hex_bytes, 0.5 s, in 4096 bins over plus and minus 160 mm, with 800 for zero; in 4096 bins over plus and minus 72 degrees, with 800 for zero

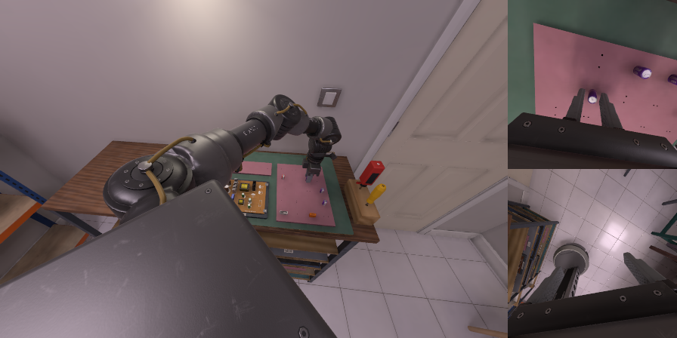R 585 303 -203, 0 100 0, 59 0 -81, 110. L 267 646 553, 0 100 0, -11 0 -99, 28. Base. Head 54 47. Camera 688, 0 73 69, 100 0 0

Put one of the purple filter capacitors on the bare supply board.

80080080080080080000080080181E800800800FFF800800800800800
